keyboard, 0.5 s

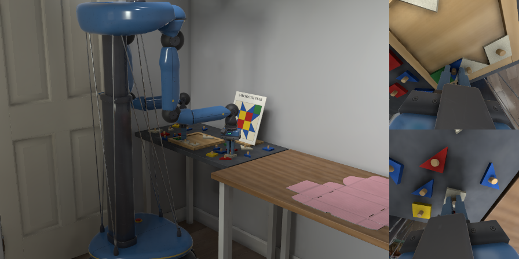R 191 785 2454, 0 100 0, 94 0 -34, 11. L -62 773 2694, 0 100 0, -2 0 -100, 21. Base. Camera 810, 0 26 97, 100 0 0

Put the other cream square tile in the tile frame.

R> a2 r25 w3 x11 L> a2 r23 w3 z5
